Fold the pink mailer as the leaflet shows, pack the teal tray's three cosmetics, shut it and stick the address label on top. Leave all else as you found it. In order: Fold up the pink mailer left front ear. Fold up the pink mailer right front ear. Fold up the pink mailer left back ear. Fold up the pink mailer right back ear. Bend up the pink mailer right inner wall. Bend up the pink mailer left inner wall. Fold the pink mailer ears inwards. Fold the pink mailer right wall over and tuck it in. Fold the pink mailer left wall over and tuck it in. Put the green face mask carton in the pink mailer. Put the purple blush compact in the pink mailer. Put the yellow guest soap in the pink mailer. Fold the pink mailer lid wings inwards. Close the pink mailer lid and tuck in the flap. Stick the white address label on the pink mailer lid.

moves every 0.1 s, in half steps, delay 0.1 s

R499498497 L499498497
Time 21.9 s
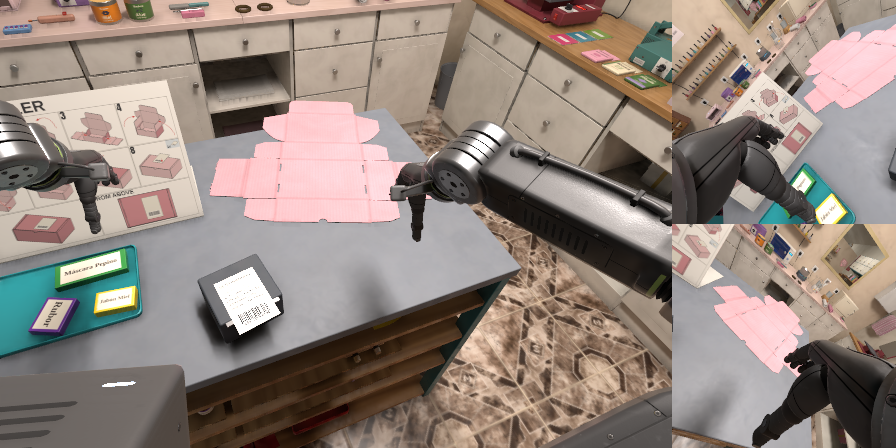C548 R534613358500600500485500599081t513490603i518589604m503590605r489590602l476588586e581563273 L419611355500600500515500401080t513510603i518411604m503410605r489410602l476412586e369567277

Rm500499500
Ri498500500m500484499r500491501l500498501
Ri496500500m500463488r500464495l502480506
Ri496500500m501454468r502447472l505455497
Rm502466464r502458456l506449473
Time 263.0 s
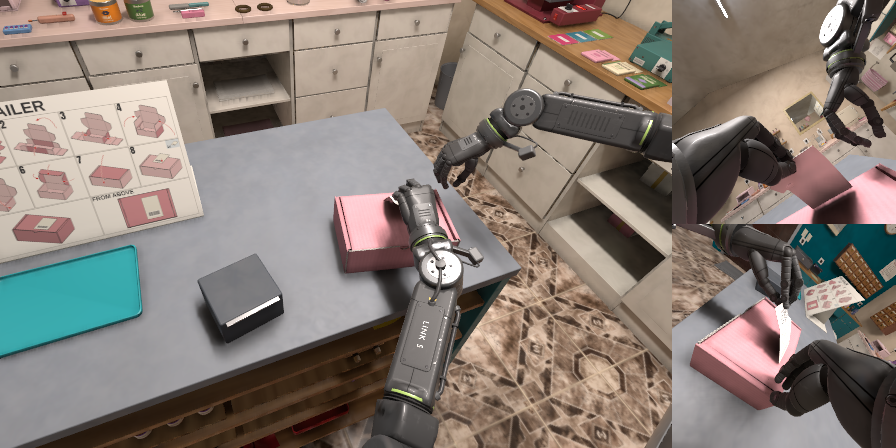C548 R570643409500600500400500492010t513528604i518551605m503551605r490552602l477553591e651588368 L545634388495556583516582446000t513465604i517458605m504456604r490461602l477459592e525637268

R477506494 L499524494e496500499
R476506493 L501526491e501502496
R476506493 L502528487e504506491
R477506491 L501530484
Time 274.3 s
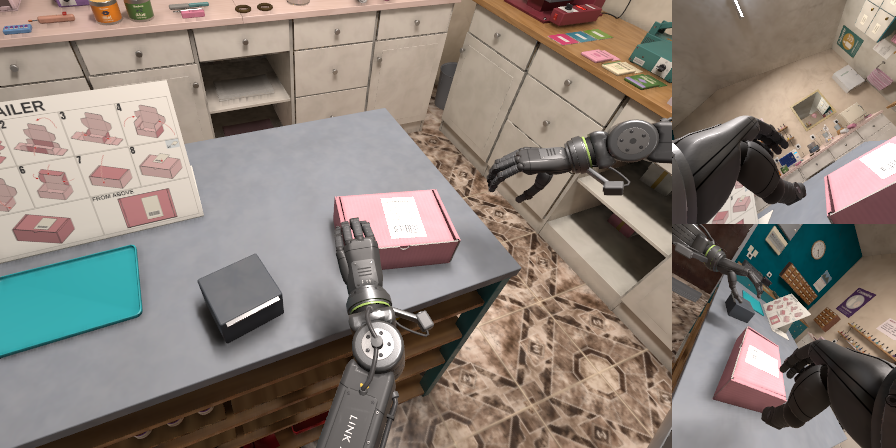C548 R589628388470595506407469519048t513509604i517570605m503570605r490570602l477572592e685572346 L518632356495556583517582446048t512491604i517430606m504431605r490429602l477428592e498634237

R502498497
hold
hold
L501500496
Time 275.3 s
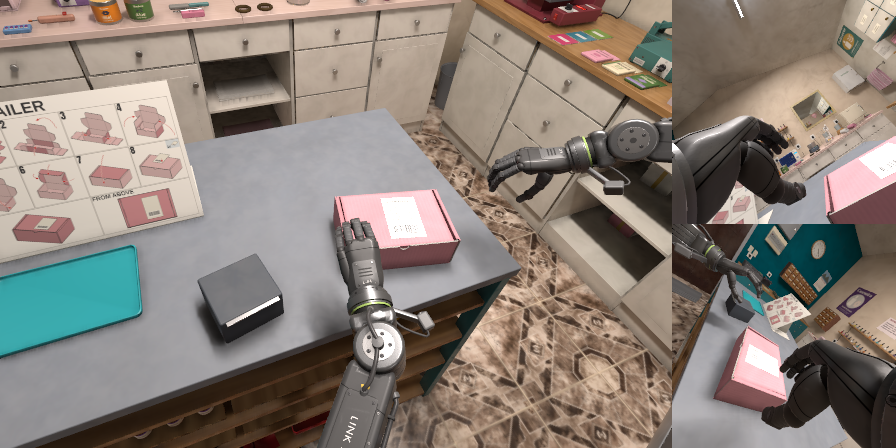C548 R590628388470595506407469519048t513509604i517570605m503570605r490570602l477572592e685572346 L518632356495556583517582446048t512491604i517430606m504431605r490429602l477428592e498634236

done
